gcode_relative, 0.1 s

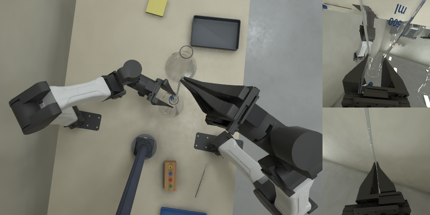R 184 -81 560, 38 90 22, -92 39 0, 4. L 190 -77 136, -28 -95 -13, 96 -28 1, 39. Camera 100 -47 984, 7 1 -100, 18 -98 0

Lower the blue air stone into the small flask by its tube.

T1 G91 G1 X0.0 Y0.0 Z0.0 A0.0 B0.0 C0.0 S1.0
T2 G91 G1 X0.0 Y0.0 Z0.0 A0.0 B0.0 C0.0 S36.3
